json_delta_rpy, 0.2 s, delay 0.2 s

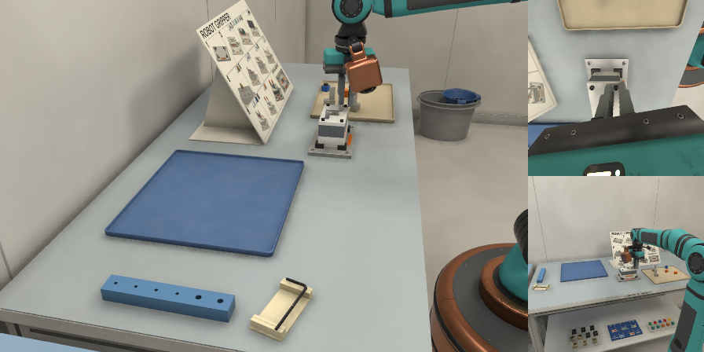R 570 123 89, 0 0 -100, -90 -44 0, 11. Camera 254 1189 495, 39 -78 -48, -90 -44 -2

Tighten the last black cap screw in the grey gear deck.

{"arm": {"grip": 0.00}}
